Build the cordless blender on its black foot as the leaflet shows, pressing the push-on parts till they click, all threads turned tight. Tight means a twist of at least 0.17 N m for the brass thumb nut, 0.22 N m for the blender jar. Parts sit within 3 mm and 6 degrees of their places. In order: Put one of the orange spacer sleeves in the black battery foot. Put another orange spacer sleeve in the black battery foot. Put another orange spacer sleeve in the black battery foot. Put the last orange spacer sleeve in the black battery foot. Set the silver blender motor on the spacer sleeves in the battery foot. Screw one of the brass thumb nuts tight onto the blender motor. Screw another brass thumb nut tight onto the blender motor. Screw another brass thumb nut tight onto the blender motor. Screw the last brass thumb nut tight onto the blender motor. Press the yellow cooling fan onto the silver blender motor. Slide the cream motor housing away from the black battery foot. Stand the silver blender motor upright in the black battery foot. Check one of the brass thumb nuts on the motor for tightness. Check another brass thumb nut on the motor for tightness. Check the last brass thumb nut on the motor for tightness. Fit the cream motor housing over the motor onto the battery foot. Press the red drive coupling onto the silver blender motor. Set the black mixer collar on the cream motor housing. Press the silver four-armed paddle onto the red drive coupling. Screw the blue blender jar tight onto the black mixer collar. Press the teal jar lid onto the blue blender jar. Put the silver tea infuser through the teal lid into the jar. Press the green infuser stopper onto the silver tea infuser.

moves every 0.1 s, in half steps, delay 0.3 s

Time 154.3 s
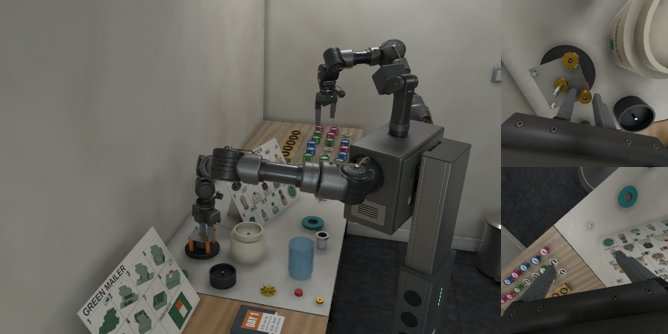C525 R581683765500600500437500422110e642607754 L459755640500600500577500437031e482657590

L500500500500370500500
L500500498500370500500e499506496
L500500498500370500500
L500498500500370500500e500492500
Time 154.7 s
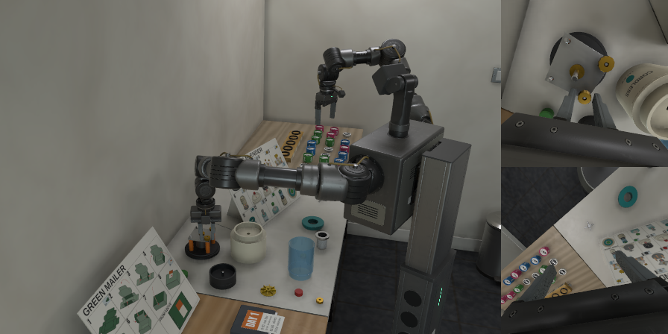C525 R581683765500600500437500422110e642607754 L459755640500600500599500516031e482662589

L502500500500370500500
L502500500500380500469e500504498
L500498500500416500500
hold
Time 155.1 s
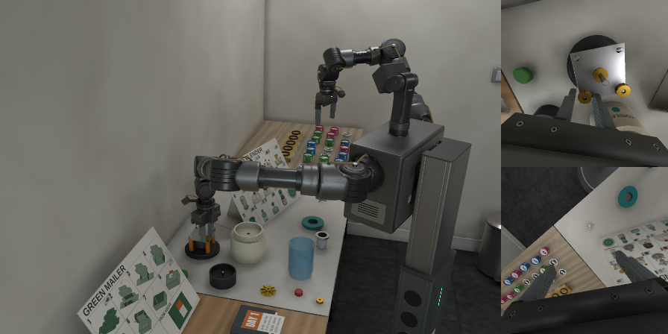C525 R581683765500600500437500422110e642607755 L459755639500600500552500585031e482664588

L500500500500492500500
hold
hold
L500500500500506500500
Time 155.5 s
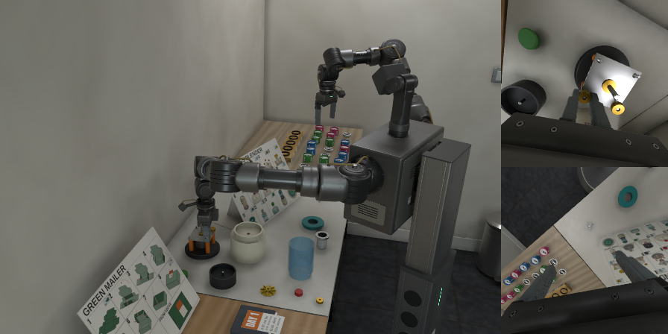C525 R581683765500600500437500422110e642607754 L459755640500600500508500600020e482664587

L500504500500536500500
L500510500500568500500
L500514500500590500500
L500516500500594500500
L500516500500596500500
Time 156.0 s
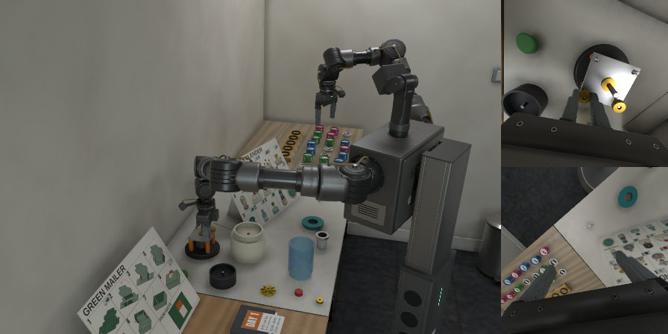C525 R581683765500600500437500422110e642607754 L459755640500600500528500596020e482664588

L500514500500598500500
L500514500500598500500
L500516500500594500500
L500516500500576500500
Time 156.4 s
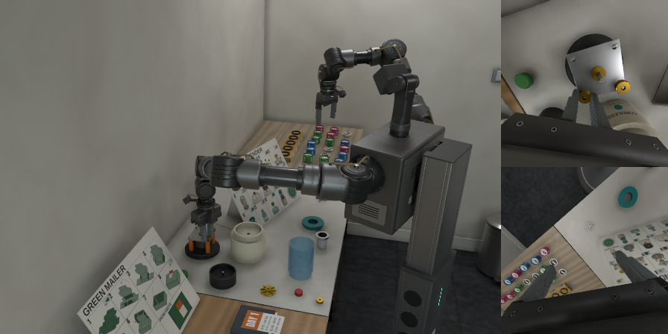C525 R581683765500600500437500422110e642607754 L459755640500600500573500568020e482662589

L500514500500556500500
L500514500500544500500
L500514500500542500500
L500514500500542500500
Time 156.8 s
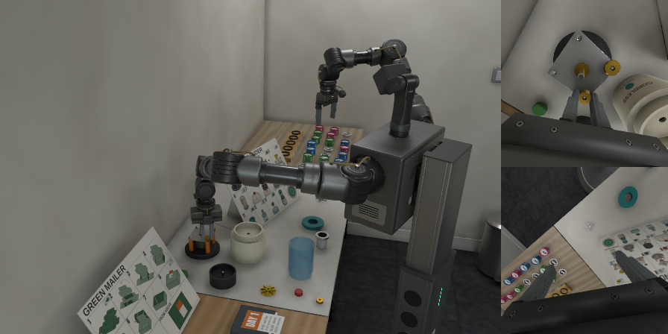C525 R581683765500600500437500422110e642607754 L459755639500600500598500519020e482659589

L500514500500540500500
L500514500500540500500
L500514500498540500500
L500514500498532500500
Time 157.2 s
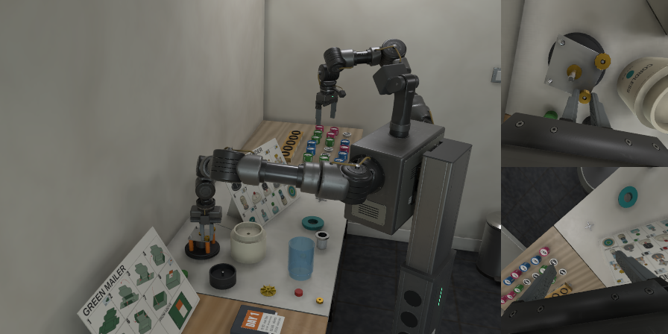C525 R581683765500600500437500422110e642607754 L459755639500600500600500493020e482658590

L500516500500524500500
L498502501500500500500
hold
hold
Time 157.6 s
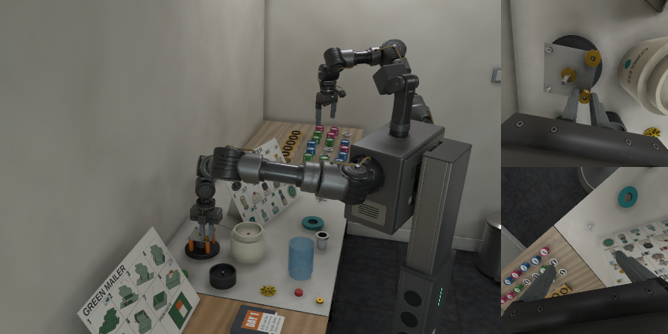C525 R581683765500600500437500422110e642607754 L459755640500600500596500472020e482657591

hold
hold
L498502500500498500515
hold
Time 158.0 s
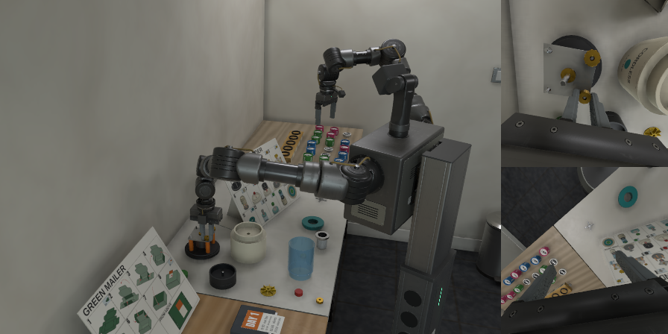C525 R581683765500600500437500422110e642607754 L459755640500600500596500472020e482657591

hold
hold
hold
hold
L504472499500496500500
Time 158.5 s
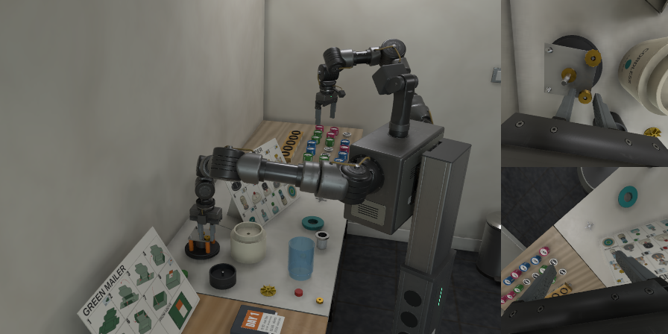C525 R581683765500600500437500422110e642607754 L459756640500600500596500473035e482657591

L509444496500490500500
L526414494500480500500
L546404486500470500500
L564396482500464500500
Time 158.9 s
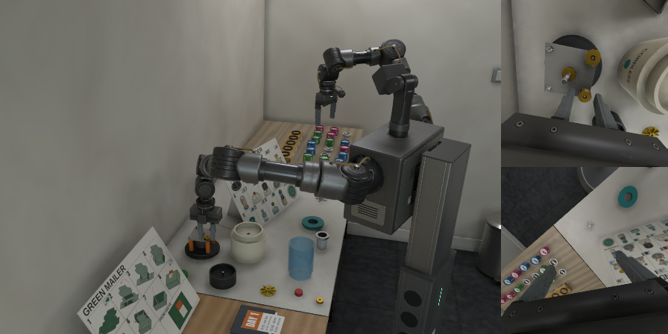C525 R581683765500600500437500422110e642607754 L459753640500600500597500475035e482656590

L571394480500460500500e515434452
L575392479500460500500e523422456
L577392477500460500500e531410464
L580394476499460498500e537410468
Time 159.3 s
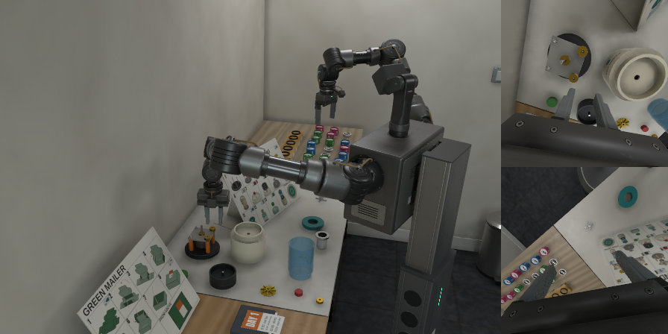C525 R581683765500600500437500422110e642607754 L468735637499600500600501494035e484646583

L579396478499460498500e540412469
L571406480499462498500e541420473
L564416482500466498500e539434474
L551434485500474498500
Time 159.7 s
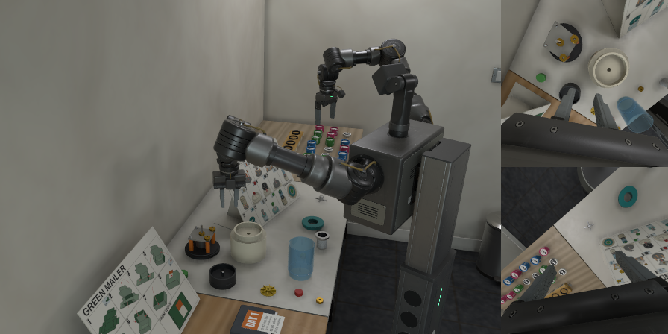C525 R581683765500600500437500422110e642607754 L483714633499600500598501520035e489631575

L540448489499480498500e526462484
L522470493e518474494
hold
L502498500500500500500
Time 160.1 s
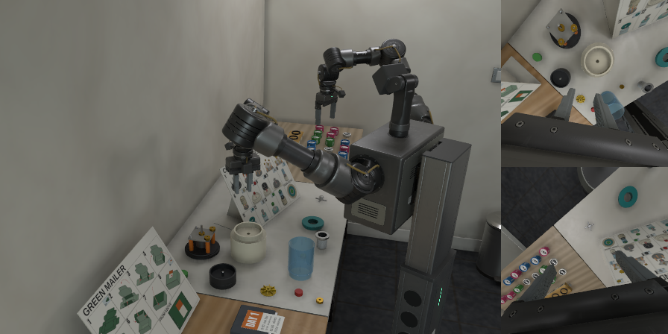C525 R581683765500600500437500422110e642607754 L494699630499600501592500540035e496618569

hold
hold
L500500500 B500500504
B498500515
